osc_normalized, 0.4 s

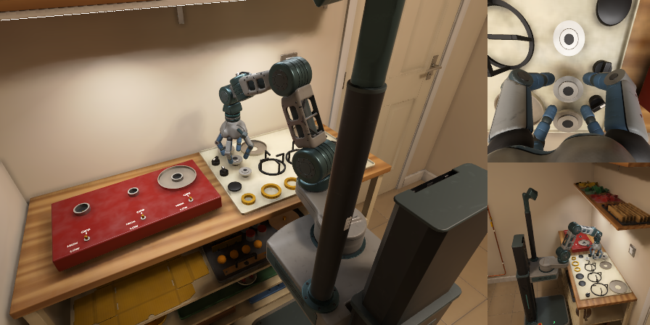R 591 81 58, 0 0 -100, 71 71 0, 75, tips 0 -47 157, 47 0 158, 0 47 158, -47 0 158. Base. Camera -333 493 711, 74 -36 -57, -46 -89 -3

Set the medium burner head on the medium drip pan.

[0.004, -0.001, -0.137, 0.000, 0.000, 0.000, 0.22, 0.000, 0.050, -0.011, -0.073, 0.000, -0.017, 0.000, -0.076, -0.017, 0.076, 0.000, -0.017, 0.000, 0.000, 0.000]
